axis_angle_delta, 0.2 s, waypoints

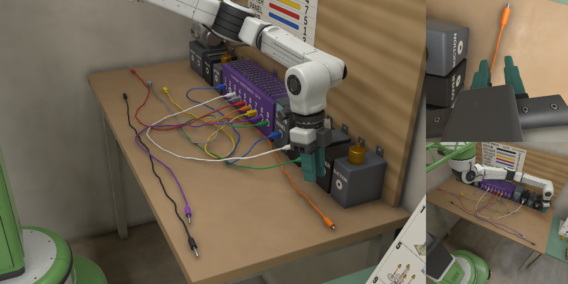R 688 -520 940, 8 -17 -98, -92 -40 0, 24. Base. Camera 121 -1336 1553, 32 82 -48, 93 -37 -2

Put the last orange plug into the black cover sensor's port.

position: 0.3 -2.9 -0.9; rotation: 0.00 0.00 -1.00 9.0
base: 0.0 0.0 0.0
